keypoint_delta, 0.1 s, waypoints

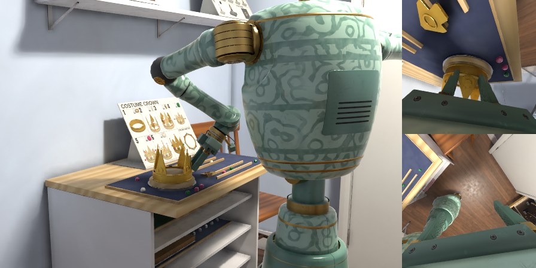R 564 68 1772, 0 100 0, 89 0 46, 110. L -25 363 1476, -60 79 -13, 21 0 -98, 43. Base. Camera 438, 0 17 99, 100 0 0

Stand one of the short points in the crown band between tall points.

R500500501 L501505501496499509500500489 B500500500
